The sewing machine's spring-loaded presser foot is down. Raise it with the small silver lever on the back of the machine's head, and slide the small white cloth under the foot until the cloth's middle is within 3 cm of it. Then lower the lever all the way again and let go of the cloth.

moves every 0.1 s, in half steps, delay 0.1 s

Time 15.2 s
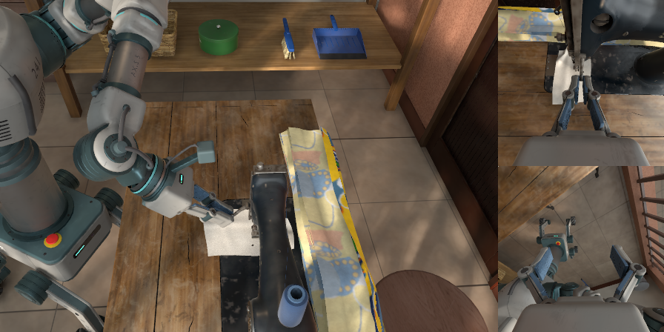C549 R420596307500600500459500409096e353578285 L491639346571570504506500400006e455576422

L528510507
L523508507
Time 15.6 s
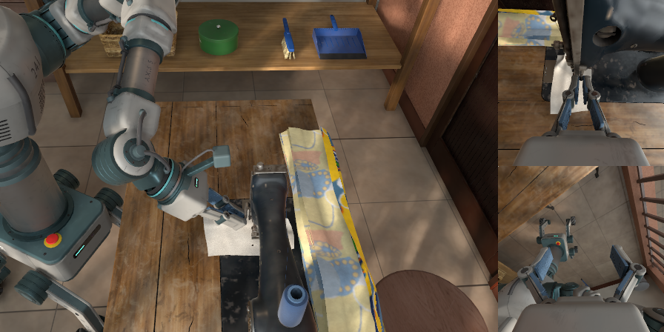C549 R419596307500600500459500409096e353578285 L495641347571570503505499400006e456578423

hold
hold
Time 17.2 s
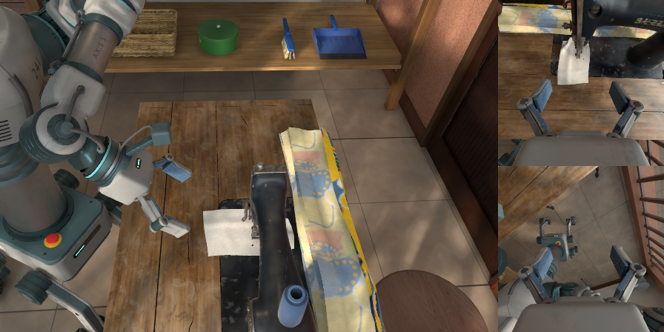C549 R419596307500600500459500409096e353578285 L476629346571571504506499400096e449569422

hold
hold
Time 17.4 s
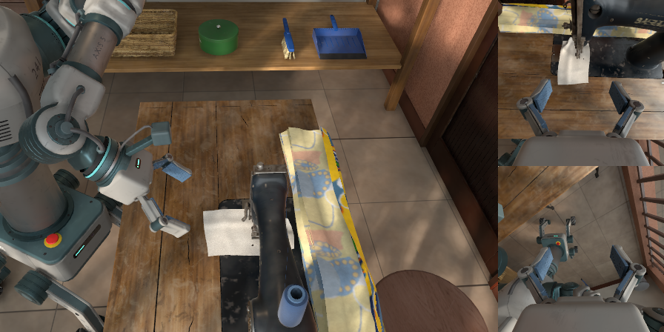C549 R420596307500600500459500409096e353578285 L476629346571571504506499400096e449569422

hold
hold
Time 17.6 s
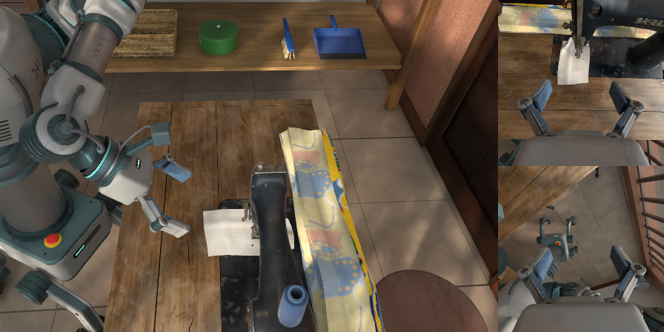C549 R420596307500600500459500409096e353578285 L476629346571571504506499400096e449570422

hold
hold
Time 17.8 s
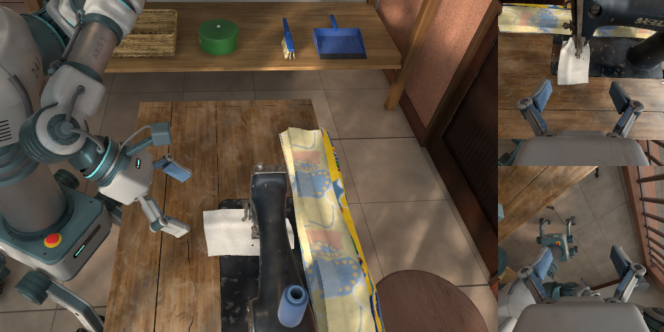C549 R420596307500600500459500409096e353578285 L476629346571571504506499400096e449570422

done
